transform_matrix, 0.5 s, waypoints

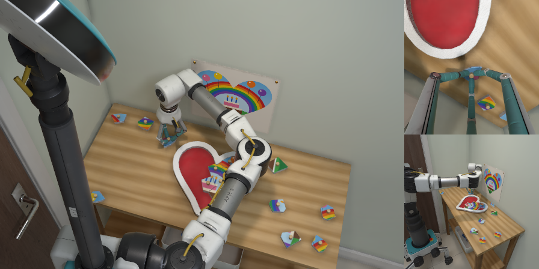R 636 -24 24, 2 5 -100, -9 99 5, 12, tips 0 -13 199, 10 6 199, -10 6 199. Base. Camera -310 -299 1472, 56 9 -82, 19 -98 2
matrix: -0.996 -0.091 0.024 0.636 -0.089 0.995 0.050 -0.024 -0.028 0.048 -0.998 0.024; gripper: 0.012; thumb: 0.000 -0.013 0.199; index: 0.010 0.006 0.199; middle: -0.010 0.006 0.199
base: 0.000 0.000 0.000

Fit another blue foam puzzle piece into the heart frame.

matrix: -0.995 -0.100 0.022 0.635 -0.098 0.994 0.051 -0.024 -0.027 0.049 -0.998 0.045; gripper: 0.000; thumb: 0.000 -0.003 0.196; index: -0.002 -0.001 0.195; middle: 0.002 -0.001 0.195
